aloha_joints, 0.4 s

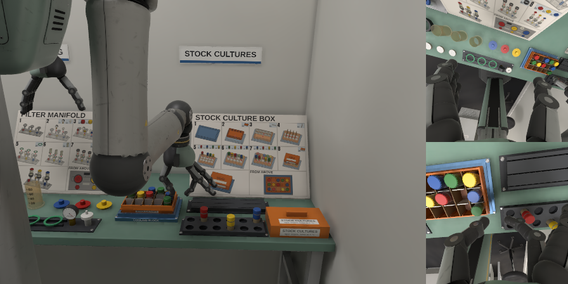R joints -14 -5 19 111 2 -96 82, 356 -338 96, 1 1 -100, -23 -97 -1, 26, tips 0 -23 146, 23 102 129, 0 21 147, -23 100 131. L joints 99 12 -106 98 -75 7 -94, 485 13 334, 0 0 -100, 0 -100 0, 126, tips 0 76 145, 23 -74 147, 0 -74 147, -23 -74 147. Torso joints 931. Base. Camera -487 -269 529, 93 -18 -32, -19 -98 1
[1.737, 0.214, -1.851, 1.718, -1.306, 0.125, -1.644, 1.00, 0.000, 0.076, 0.145, 0.023, -0.074, 0.147, 0.000, -0.074, 0.147, -0.023, -0.074, 0.147, -0.248, -0.094, 0.337, 1.943, 0.030, -1.670, 1.428, 0.20, 0.000, -0.023, 0.146, 0.023, 0.102, 0.129, 0.000, 0.021, 0.147, -0.023, 0.100, 0.131, 0.931, 0.000, 0.000, 0.000]

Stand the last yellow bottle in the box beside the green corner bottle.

[1.736, 0.214, -1.851, 1.717, -1.306, 0.125, -1.644, 1.00, 0.000, 0.076, 0.145, 0.023, -0.074, 0.147, 0.000, -0.074, 0.147, -0.023, -0.074, 0.147, -0.259, -0.152, 0.559, 1.968, 0.196, -1.660, 1.523, 0.20, 0.000, -0.023, 0.145, 0.023, 0.102, 0.129, 0.000, 0.021, 0.147, -0.023, 0.104, 0.128, 0.931, 0.000, 0.000, 0.000]
